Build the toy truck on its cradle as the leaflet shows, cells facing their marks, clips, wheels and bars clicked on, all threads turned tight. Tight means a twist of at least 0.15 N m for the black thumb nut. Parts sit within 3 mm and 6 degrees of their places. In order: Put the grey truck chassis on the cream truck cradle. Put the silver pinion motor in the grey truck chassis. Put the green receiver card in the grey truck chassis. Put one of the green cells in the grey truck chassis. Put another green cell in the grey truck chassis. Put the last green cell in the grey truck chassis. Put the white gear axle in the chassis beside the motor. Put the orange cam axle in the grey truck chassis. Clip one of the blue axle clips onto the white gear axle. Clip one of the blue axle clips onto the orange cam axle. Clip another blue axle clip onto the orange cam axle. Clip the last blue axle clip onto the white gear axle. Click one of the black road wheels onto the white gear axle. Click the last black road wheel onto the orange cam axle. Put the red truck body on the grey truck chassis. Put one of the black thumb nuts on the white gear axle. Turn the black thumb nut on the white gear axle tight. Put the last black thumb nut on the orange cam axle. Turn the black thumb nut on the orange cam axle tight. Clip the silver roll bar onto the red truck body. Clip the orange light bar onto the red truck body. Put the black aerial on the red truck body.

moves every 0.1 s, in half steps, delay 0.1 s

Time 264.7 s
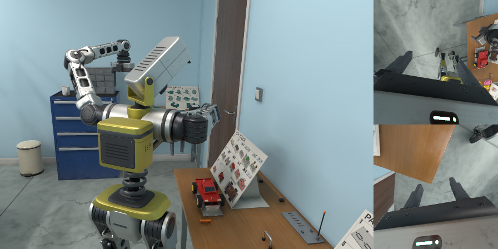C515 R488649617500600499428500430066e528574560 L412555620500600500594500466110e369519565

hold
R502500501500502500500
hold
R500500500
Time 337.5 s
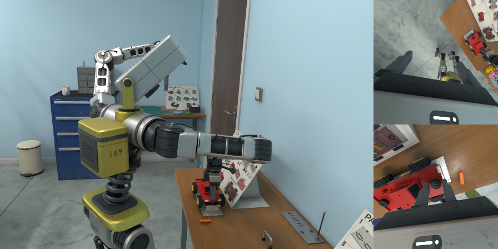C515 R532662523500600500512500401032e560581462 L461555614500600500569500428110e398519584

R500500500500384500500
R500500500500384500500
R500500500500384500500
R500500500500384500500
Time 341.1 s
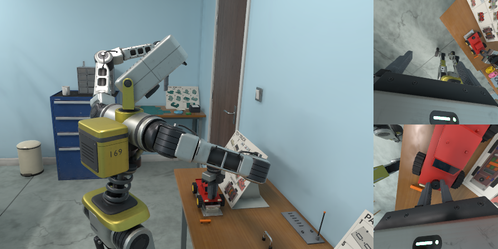C515 R532663523500600500571500571022e558595457 L461555614500600500569500428110e398519584

R500500500500492500510
R500500500500450500500
R500500500500406500500
R500500500500388500500
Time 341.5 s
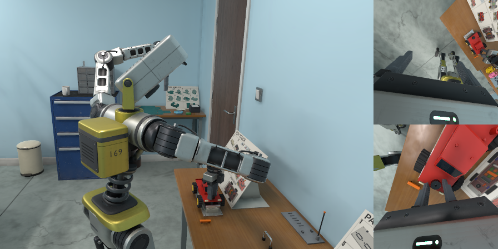C515 R532663523500600500550500587032e558595457 L461555614500600500569500428110e398519584

R500500500500384500500e507476507
R500500500500384500500
R500498500500384500500
R500500500500384500500
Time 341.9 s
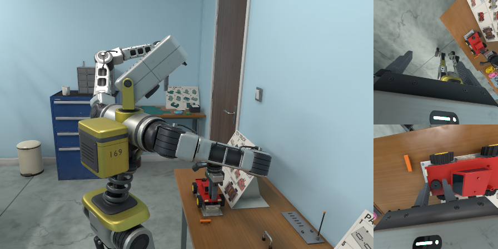C515 R532663523500600500464500593032e559591458 L461555614500600500569500428110e398519584

R500500500500384500500
R500500500500384500500
R500500500500384500500e503482507
R500498500500384502500
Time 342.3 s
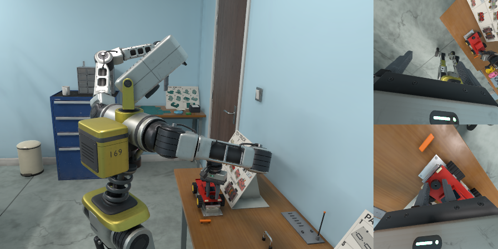C515 R532663523500600500405500531032e559588459 L461555614500600500569500428110e398519584

R500500500500384502500
R500500500500384500500
R500500500500384500500e503480509
R500500500500384500500
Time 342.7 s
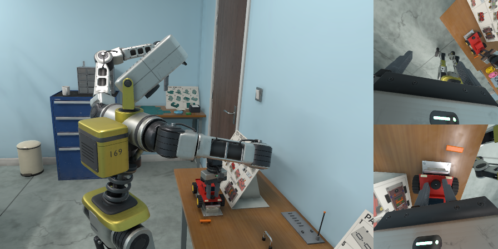C515 R532663523500600500416500445032e560585461 L461555614500600500569500428110e398519584

R500500500500384500500
R500500500500384502500
R500500500500384502500
R500500500500384500500e501486506
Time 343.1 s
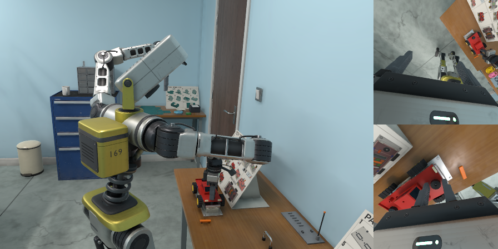C515 R532663523500600500490500401032e560581462 L461555614500600500569500428110e398519584

R500500500500384500500
R500498502500384500500
R500500500500384500500e501482506
R500500500500384502500
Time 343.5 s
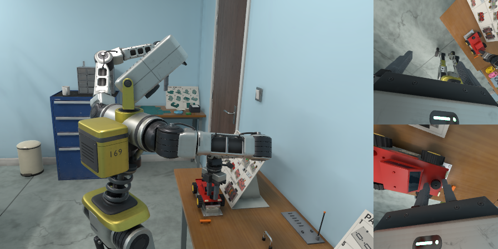C515 R532663523500600500571500430032e560579464 L461555614500600500569500428110e398519584

R500500500500384502500
R500500500500384500500
R500500500500400500483
R500500500500482500500
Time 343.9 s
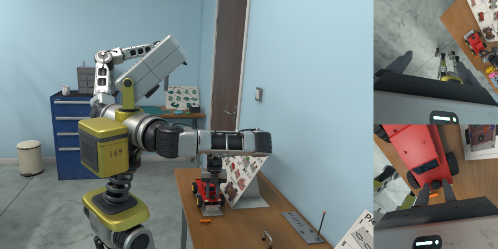C515 R532663523500600500600500509032e560576465 L461555614500600500569500428110e398519584

R500500500500570500500e501504496
R500500500500610500500
R500500500500618500500
R500500500500616498500
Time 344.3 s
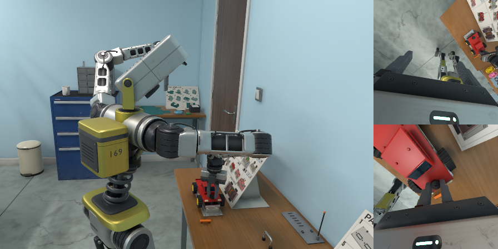C515 R532663523500600500592500460022e560577464 L461555614500600500569500428110e398519584

R500500500500616500504e501506496
R500500500500616500500
R500500500498616500500
R500500500500616500500
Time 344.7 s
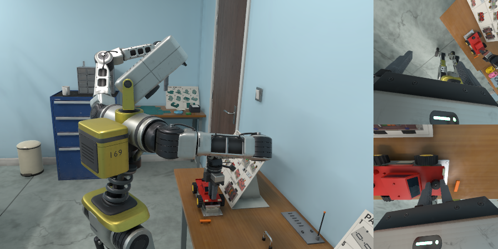C515 R532663523500600500538500407022e560579463 L461555614500600500569500428110e398520584

R500500500500616500500
R500500500500616500500
R500500500500616500500
R500500500500618500500e498508498
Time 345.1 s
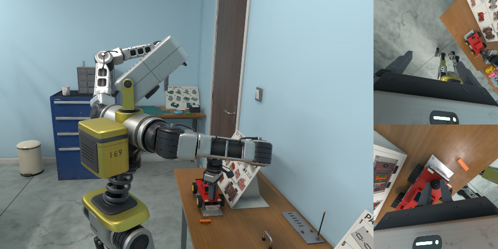C515 R532663523500600500442500418022e560583461 L461555614500600500569500428110e398520584

R500500500498618500500
R500500500498616500500
R500500500500616500500
R500500500500616500500
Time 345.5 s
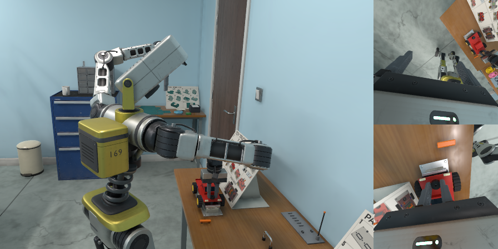C515 R532663523500600500401500483022e560585460 L461555614500600500569500428110e398519584

R500500500500616500500
R500500500500616500500e496512497
R500500500500616500500
R500500500500616500500
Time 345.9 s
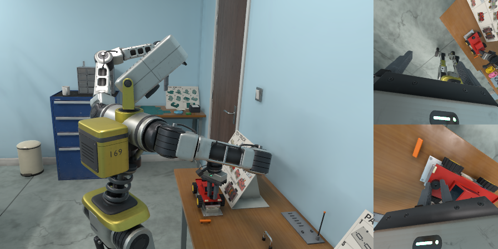C515 R532663523500600500433500574022e559589459 L461555614500600500569500428110e398519584

R500500500500616500500
R500500500498616500500e499510496
R500500500498616500500
R500500500498616500500
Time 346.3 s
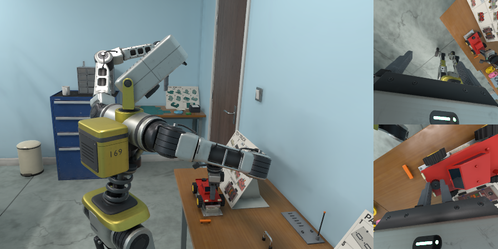C515 R532663523500600500504500600022e559592458 L461555614500600500569500428110e398519584

R500500500500608500500
R500500500500568500500
hold
hold
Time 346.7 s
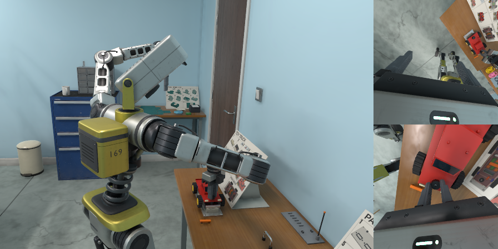C515 R532663523500600500571500571022e558596457 L461555614500600500569500428110e398519584

R500500500500500500500
R500500500500492500510
R500500500500450500500
R500500500500406500500e505482507
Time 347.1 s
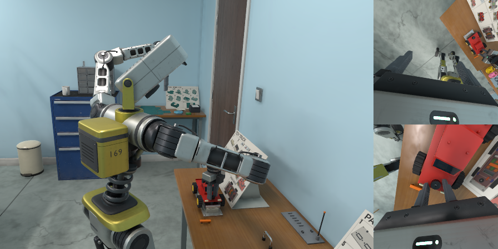C515 R532663523500600500565500576032e558596457 L461555614500600500569500428110e398519584

R500500500500388500500
R500500500500384500500
R500500500500384500500
R500500500500384500500e505480507
